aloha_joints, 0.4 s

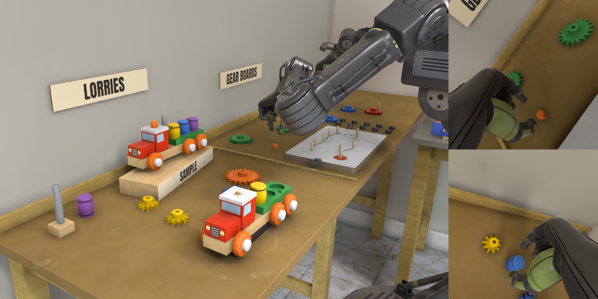R joints 73 38 -79 69 50 -59 50, 659 -277 911, -1 0 -100, 98 -19 -1, 25, tips 15 18 124, 16 74 125, 6 43 73, -10 40 65, -21 39 59. L joints 23 51 -40 122 29 -73 46, 439 221 868, 0 0 -100, -99 11 0, 17, tips 15 -23 124, 16 -68 125, 6 -43 73, -10 -40 65, -21 -39 59. Torso joints 453. Base. Camera -437 1133 1244, 73 -59 -34, -63 -78 1
[0.401, 0.895, -0.697, 2.132, 0.499, -1.274, 0.797, 0.18, 0.015, -0.023, 0.124, 0.016, -0.068, 0.125, 0.006, -0.043, 0.073, -0.010, -0.040, 0.065, -0.021, -0.039, 0.059, 1.266, 0.669, -1.377, 1.200, 0.877, -1.022, 0.864, 0.27, 0.015, 0.018, 0.124, 0.016, 0.074, 0.125, 0.006, 0.043, 0.073, -0.010, 0.040, 0.065, -0.021, 0.039, 0.059, 0.453, 0.000, 0.000, 0.000]

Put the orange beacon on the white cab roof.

[0.377, 0.888, -0.702, 2.118, 0.468, -1.258, 0.814, 0.06, 0.016, -0.029, 0.123, 0.016, -0.064, 0.124, 0.006, -0.043, 0.072, -0.010, -0.040, 0.064, -0.021, -0.039, 0.058, 1.219, 0.595, -1.369, 0.994, 0.812, -0.972, 0.939, 0.31, 0.015, 0.016, 0.124, 0.015, 0.079, 0.125, 0.006, 0.043, 0.075, -0.010, 0.040, 0.066, -0.021, 0.039, 0.060, 0.454, 0.000, 0.000, 0.000]
